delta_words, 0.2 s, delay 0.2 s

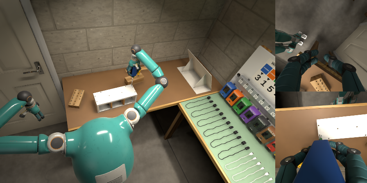R 79 928 962, 2 100 -1, -93 2 -35, 35, tips 0 -26 145, 12 26 146, -12 27 146. L -564 1056 575, -1 100 1, -84 -1 54, 14, tips 0 16 146, 12 -15 147, -12 -15 147. Base. Camera 1234, 9 77 64, 99 -12 0

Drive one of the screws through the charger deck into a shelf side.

R right 11 down 12 away 6 tipaway 0 close 15t500535483i500471489m500470488 L right 0 open 1i500500500m500501500
